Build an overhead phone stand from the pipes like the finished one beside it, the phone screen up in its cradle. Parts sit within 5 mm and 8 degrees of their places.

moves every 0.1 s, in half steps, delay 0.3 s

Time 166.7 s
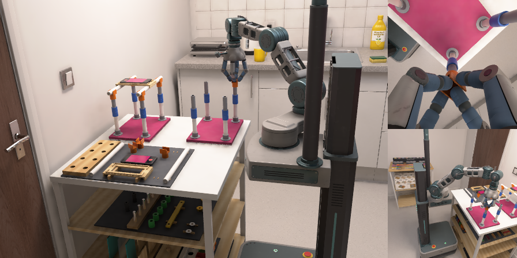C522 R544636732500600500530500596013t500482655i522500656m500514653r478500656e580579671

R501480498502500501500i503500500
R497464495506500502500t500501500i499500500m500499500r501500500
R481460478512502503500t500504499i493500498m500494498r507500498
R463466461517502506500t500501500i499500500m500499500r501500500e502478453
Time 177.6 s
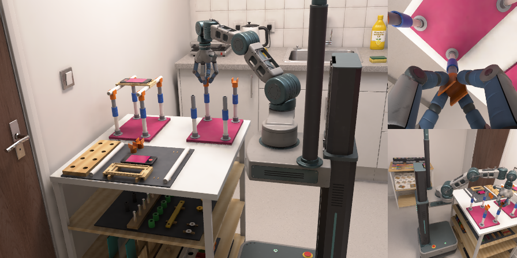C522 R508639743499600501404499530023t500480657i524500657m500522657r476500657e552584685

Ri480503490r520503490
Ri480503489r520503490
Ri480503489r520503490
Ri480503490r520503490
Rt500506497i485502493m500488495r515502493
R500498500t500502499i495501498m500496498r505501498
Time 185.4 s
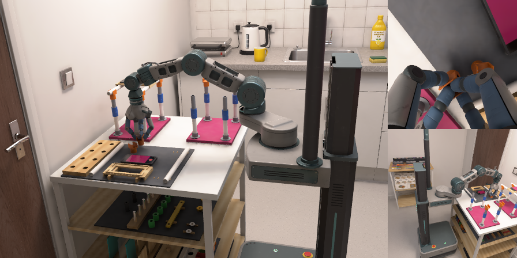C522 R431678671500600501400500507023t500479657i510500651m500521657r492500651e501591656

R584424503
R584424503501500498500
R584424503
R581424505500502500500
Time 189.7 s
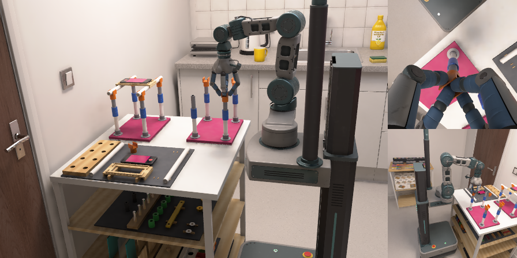C522 R528636677500600500402500519026t500477657i510500651m500522657r492500651e591561645

R496464499505502503500t500496500i514500504m500505500r485500504
R481456495512504509500t500501501i508500503m500501500r491500503
R463456490517508515500t500501500i504500502
R443468489516510517500i503500501r497500501
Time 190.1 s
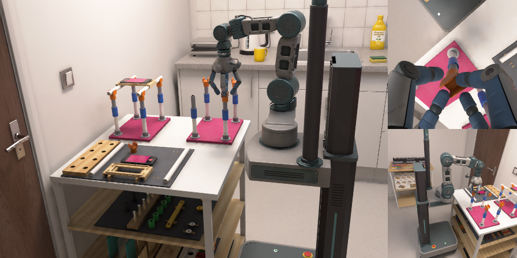C522 R527633677499600501402499520050t500465657i527500655m500534658r473500655e592561644

R427480487512510516500
R408486486505512512500
R397488483500514508500i501500500r499500500
R391500484497514505500
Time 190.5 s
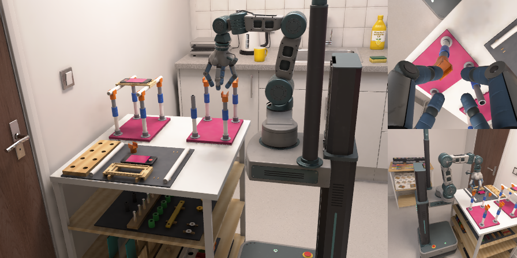C522 R518625676489599512404486525048t500466657i532500657m500534657r468500657e592561646

R392514484495514505500
R394528485491514502500
R396538485488516497500
R400550486486516490500
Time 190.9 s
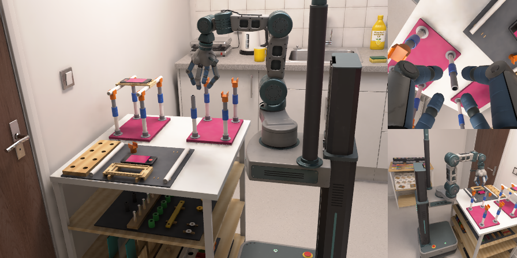C522 R496624672485598513408482535048t500466657i533500657m500534657r467500657e573560649

R402556487487514486500
R406562488488514484500e375540521
R410566489489514487500
R414570490494514492500
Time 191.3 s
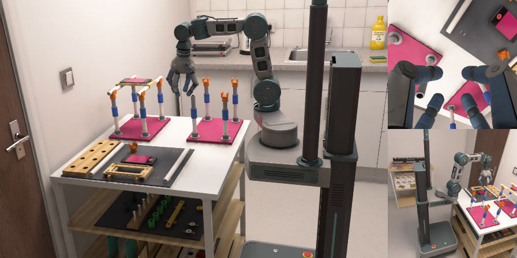C522 R475633668492600506412490546048t500466657i533500657m500534657r467500657e547563651

R412568487498514499500
R410568487501514502500
R412568489501516502500
R412568489499516502500
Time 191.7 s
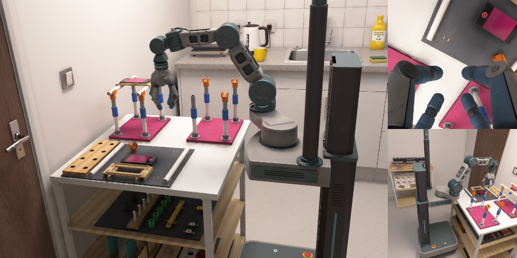C522 R455647665501600500417501556048t500466657i533500657m500534657r467500657e523573653

R412568487499514502500
R418564489501512502500
R424560490501512502500
R442546493501510502500
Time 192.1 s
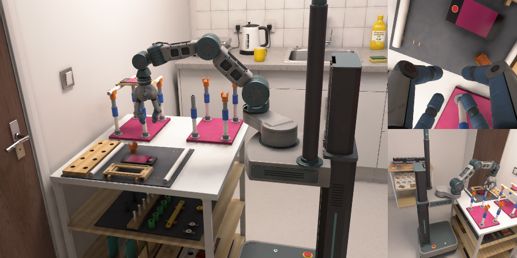C522 R437661662501600500424501565048t500466657i533500657m500534657r467500657e504584651

R462530496499506502500
R482514499
hold
hold
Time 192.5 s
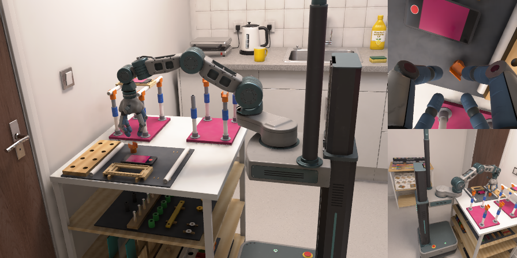C522 R422672660501600500429500571048t500466657i533500657m500534657r467500657e491594648

hold
R501516502
R501534502e498518506
R501552502500502500500
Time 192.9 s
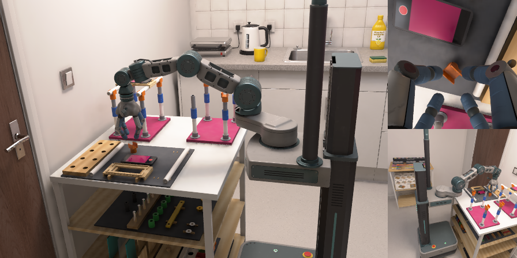C522 R421673660500600500430500571048t500466657i533500657m500534657r467500657e491595648

R499560502t500506500i494500500m500494500r505500500
R500554500t500512500i488500500m500488500r512500500
R500540500t500512500m500488500
R502520501t500502499i497500499m500496499r503500499
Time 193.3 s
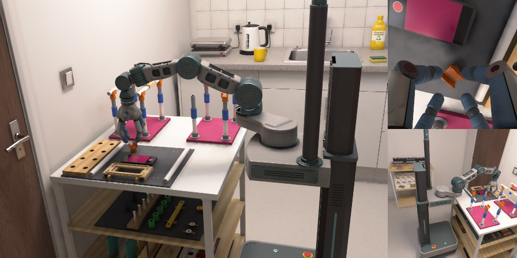C522 R421681660500600500430500572048t500467657i533500657m500533657r467500657e490599649

Rt500504497i493500496m500491496r507500496
R500504500t500509495i487500493m500484492r513500493
Rt500511495i485500493m500482491r515500493
Rm500483492r512500494
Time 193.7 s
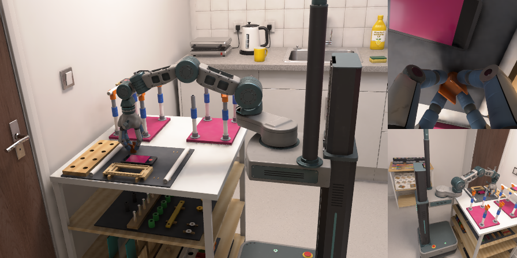C522 R421688660500600500430500572032t500475657i524500657m500525658r476500657e489601650

hold
hold
Ri487500495
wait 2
R504484501
R510464503500504500500
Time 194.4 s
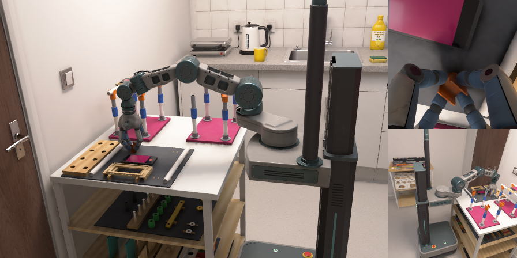C522 R421688660500600500430500572029t500476656i522500656m500524657r480500655e489601650

R530442512500514500500
R555432520500524500500
R570424526500532500500
R575420528501534498500e576440516
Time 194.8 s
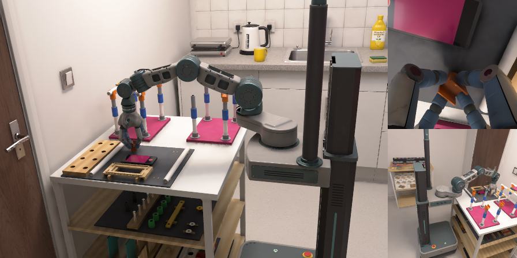C522 R422683661500600500432500573029t500476656i522500656m500524657r480500655e492596650

R573420527501534498500
R575420528499534498500
R575420528498534499500
R575420528498534499500
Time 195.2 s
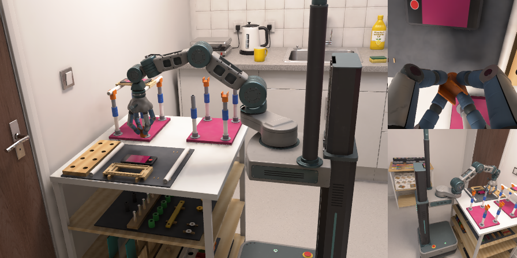C522 R437667666499600501450499587029t500476656i522500656m500524657r480500655e508583654

R575422528501534498500
R577424528501534498500
R576430526501532502500
R575436528506532510500
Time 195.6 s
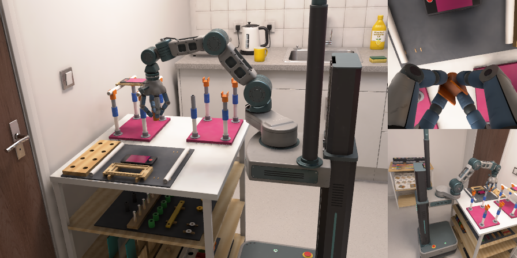C522 R453650673499600500474499596029t500476656i522500656m500524657r480500655e524572656

R576442526509530515500
R578446526509530513500
R579452529503530505500
R577460530497528497500
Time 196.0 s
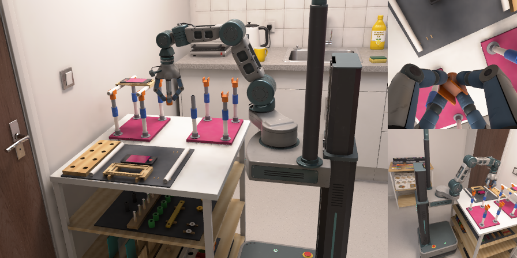C522 R469636679494600504497496600029t500476656i522500656m500524657r480500655e544564654

R565472527490524489500t500510496i487499494r512499495
R552484522486522484500
R535500515489516487500i487499494m499483492r512499495
R522510512496512493500i487499494m499483492r512499494e505506514
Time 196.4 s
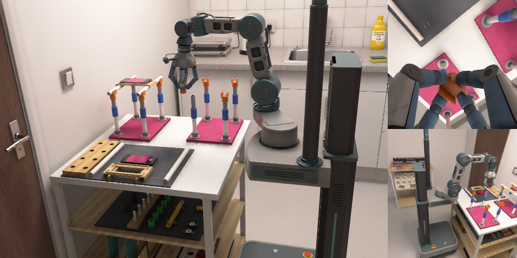C522 R485626685492599506519495598029t500476656i522500656m500524657r480500655e557562653

R512508503499506498500i487499494m499483492r512499494e506504510
Ri487499494m499483492r512499494
Ri487499494m499483492r512499494
R498500499500500500500i487499494m499483492r512499494
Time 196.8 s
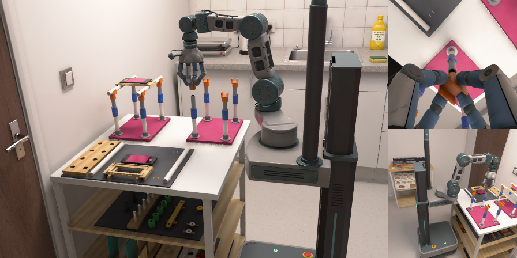C522 R492626688500600501529499596029t500476656i522500656m500524657r480500655e557563656

R499502502i487498494m499483492r512499494
R498514501i487498494m499483492r512498494
R496526499501500502500i487498494m499483492r512498494
R498528499i487498494m499483492r512498494
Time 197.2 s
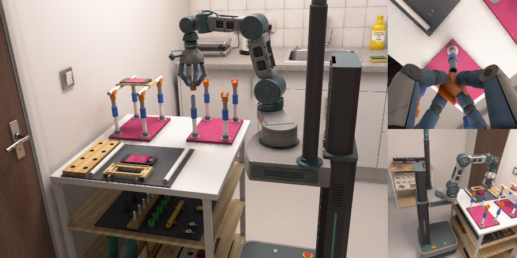C522 R492626688500600500530500596029t500476656i522500656m500524657r480500655e557563656

R500526500501500502500i487498494m499483492r512498494
R498526499i487498494m499483492r512498494
R498526499i487498494m499483492r512498494
R500528500i487498494m499483492r512498494
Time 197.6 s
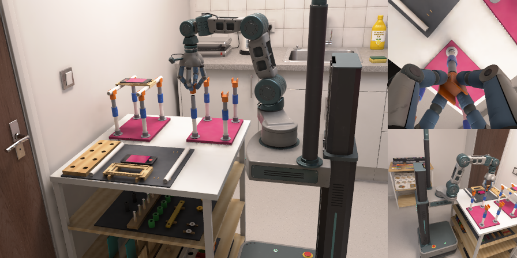C522 R492631688499600501530499596029t500476656i522500656m500524657r480500655e558563656

R500528500i487498494m499483492r512498494
R500518500i487498494m499483492r512498494
Ri487498494m499483492r512498494
Ri487498494m499483492r512498494
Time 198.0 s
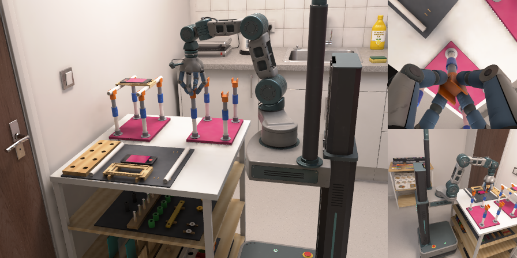C522 R492637688499600501530499596029t500476656i522500656m500524657r480500655e557563657

Ri487498494m499483492r512498494
Rt500507497i490498495m499487494r509498495
Rt500502499i497499498m500496498r503499498
R500500500t500499500i501500500m500501500r499500500
R500498500t500497500i503500500m500503500r497500500
Rt500495500i505500500m500505500r495500500
R500496500t500489500i512500500m500510500r488500501
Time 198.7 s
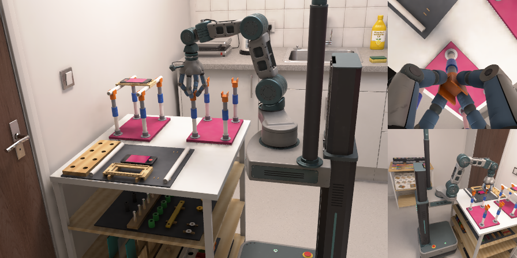C522 R492639688498600501530499596031t500475656i523500656m500525657r479500655e557563657

R500492500t500492501i510500501r489500502
R501478498502500501500
R499462496505498503500t500497501i505500501m500505501r493500502
R495456478510494511500r495500501
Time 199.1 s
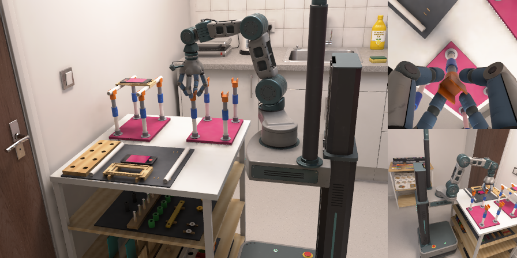C522 R492638688498600501530499596049t500466657i532500657m500533657r469500656e557563657

R491458456516490517500t500498500m500502500
R483466429514482516500
R474478409510474509500t500499500i501500500
R470506401502470499500
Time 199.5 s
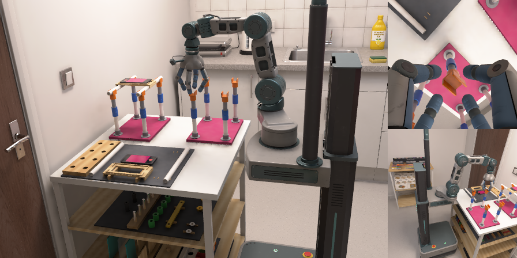C522 R490630684491599508526494596056t500463657i537500657m500538658r463500658e563561652

R469530403494470490500
R473550414490472483500
R477560424489474480500
R477570428490474483500
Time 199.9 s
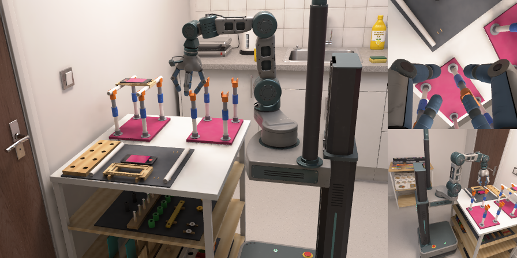C522 R485630664488599509506492600057t500462657i538500658m500538657r462500658e564560649

R477576428492472490500
R479582428495472495500
R479584428499472498500
R479586430500472500500
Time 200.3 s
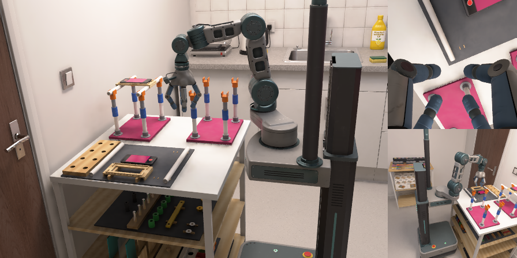C522 R480644647499600502485498599057t500462657i538500658m500538657r462500658e551562647

R479586430498472501500e447524480
R480582433498474501500e448524476
R485574440498476501500
R485556453500482500500
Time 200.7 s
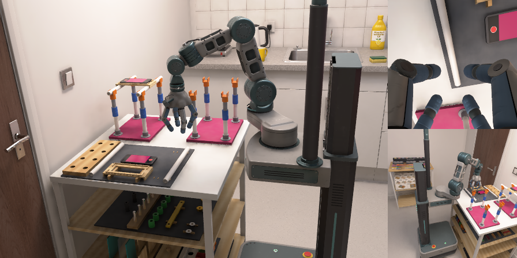C522 R476663632500600501465499594057t500462657i538500658m500538657r462500658e539565643

R492538469500488500500
R497518487
R499506496
hold
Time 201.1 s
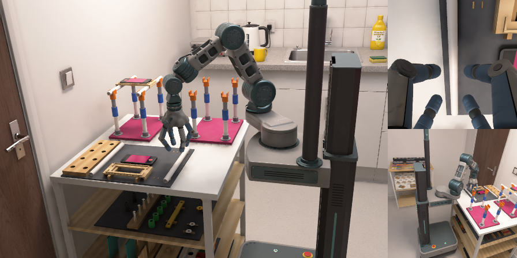C522 R473675622500600501453499588057t500462657i538500658m500538657r462500658e530568637

hold
R498516499
R498536499
R498554501500498500500
R498562501t500506500i494500500m500495500r506500500
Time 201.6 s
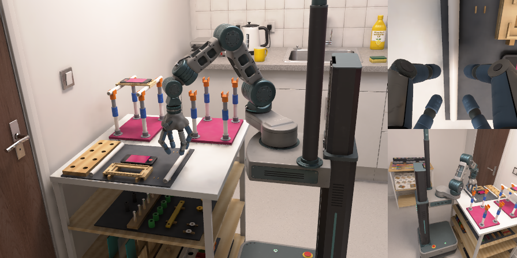C522 R473676621500600501452500588057t500462657i538500657m500538657r462500658e529569637

R498556499t500512500i488500500m500489500r513500500
R500542500t500512500i488500500m500489500
R502522501t500504500i493500500r504500500
Rt500506498i490500497m500491497r510500497
